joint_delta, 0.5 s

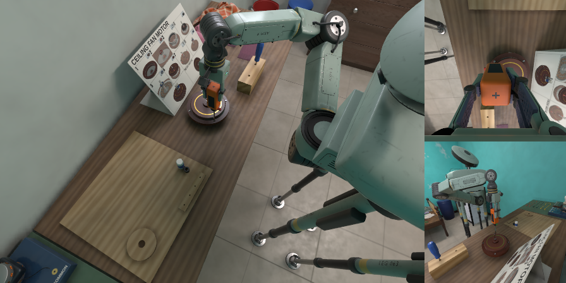R joints 71 113 -66 118 -59 98 -42, 599 -26 1003, 2 0 -100, 99 11 2, 42. Torso joints 605. Base. Camera 310 399 1602, 27 -38 -88, -82 -57 -1

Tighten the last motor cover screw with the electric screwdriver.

R515515536456524541479490
